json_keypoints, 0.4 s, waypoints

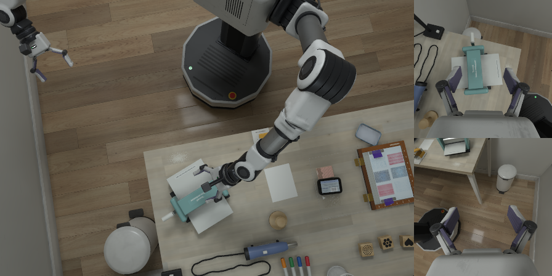R 639 -341 242, 32 72 -62, 88 -46 -7, 96. L 680 289 255, 59 -33 -74, -52 -85 -4, 85. Camera 628 264 1246, -9 -5 -99, -56 83 1
{"right": {"points": [600.9, -427.3, 316.5, 588.2, -314.7, 246.3, 690.8, -368.2, 237.8]}, "left": {"points": [609.7, 328.2, 344.0, 653.0, 244.0, 253.5, 708.0, 333.5, 257.5]}}

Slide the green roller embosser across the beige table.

{"right": {"points": [601.1, -427.0, 316.5, 588.4, -314.4, 246.2, 691.0, -367.8, 237.8]}, "left": {"points": [653.7, 338.4, 230.0, 704.6, 256.9, 141.0, 748.5, 352.2, 140.6]}}
